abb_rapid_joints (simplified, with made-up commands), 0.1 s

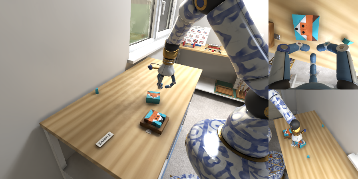R joints -5 38 -48 110 40 49 34, 434 -225 79, 3 2 -100, -14 -99 -2, 23, tips 0 -20 132, 16 10 133, -17 10 133. Torso joints 510. Base. Camera 247 479 489, 40 -75 -52, -87 -50 5
MoveAbsJ [-5.0,37.7,-47.8,110.2,39.5,49.2,34.1], v10, fine, tool0;
g_MoveTo 22.8;
Set_thumb [0.0,-19.7,132.5];
Set_index [16.5,9.6,132.8];
Set_middle [-16.9,9.5,132.7];
Set_torso [510.1];
Set_base [0.0,0.0,0.0];

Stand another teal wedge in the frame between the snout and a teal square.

MoveAbsJ [4.7,43.2,-43.5,99.0,37.8,52.8,22.6], v500, fine, tool0;
g_MoveTo 22.9;
Set_index [16.4,10.2,132.7];
Set_middle [-17.0,9.5,132.6];
